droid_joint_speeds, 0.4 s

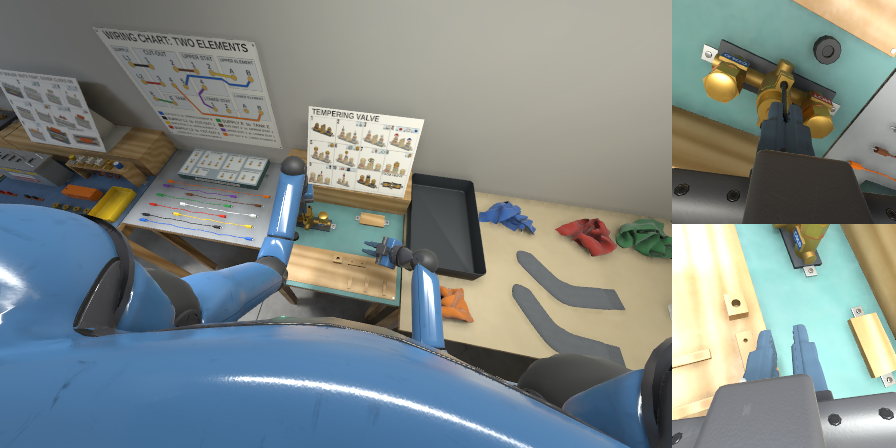R joints -5 -11 108 44 -70 -89, 443 -40 130, 36 69 -63, 93 -17 34, 18. L joints 1 19 90 0 -109 -167, 546 228 155, 0 0 -100, -26 97 0, 4. Torso joints 758. Base. Head 11 60. Camera 95 12 882, 49 9 -87, 19 -98 0

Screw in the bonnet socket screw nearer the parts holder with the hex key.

[0.00, 0.00, 0.00, 0.00, 0.00, 0.00, 0.81, 0.00, 0.01, 0.03, 0.00, -0.05, 0.22, 0.99, 0.000, 0.000, 0.000, 0.000, 0.00, 0.00]
